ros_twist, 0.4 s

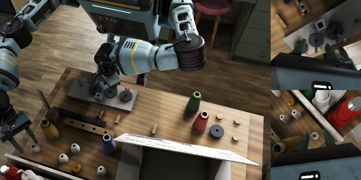R 739 -136 76, 25 44 -86, 86 -51 0, 48. L 397 61 71, -1 -1 -100, -63 -77 1, 67. Base. Camera 985 360 966, -56 -17 -81, -30 95 0

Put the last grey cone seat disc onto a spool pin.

right_twist: {linear: {x: 0.000, y: 0.000, z: 0.000}, angular: {x: 0.00, y: 0.00, z: 0.00}}
right_gripper: {position: 0.048}
left_twist: {linear: {x: -0.018, y: 0.146, z: 0.127}, angular: {x: 0.00, y: -0.01, z: -0.22}}
left_gripper: {position: 0.072}
cmd_vel: {linear: {x: 0.000, y: 0.000}, angular: {z: 0.000}}
